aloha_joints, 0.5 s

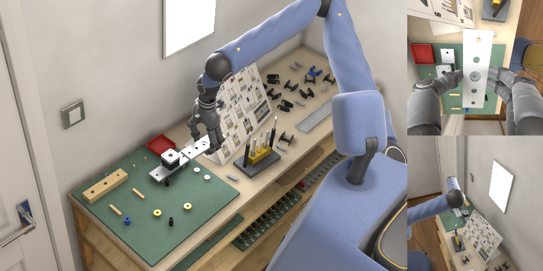R joints 127 29 -117 121 -67 23 2, 632 -90 1067, 0 0 -100, -100 4 0, 46, tips 0 -35 176, 15 34 178, -15 34 178. Torso joints 664. Base. Camera -219 916 2334, 47 -56 -68, -73 -69 6
[2.212, 0.506, -2.040, 2.119, -1.166, 0.401, 0.030, 0.30, 0.000, -0.035, 0.176, 0.015, 0.034, 0.178, -0.015, 0.034, 0.178, 0.664, 0.000, 0.000, 0.000]

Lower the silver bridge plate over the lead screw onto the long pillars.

[2.338, 0.714, -2.083, 2.249, -1.242, 0.457, -0.052, 0.21, 0.000, -0.017, 0.171, 0.015, 0.021, 0.175, -0.015, 0.020, 0.175, 0.665, 0.000, 0.000, 0.000]
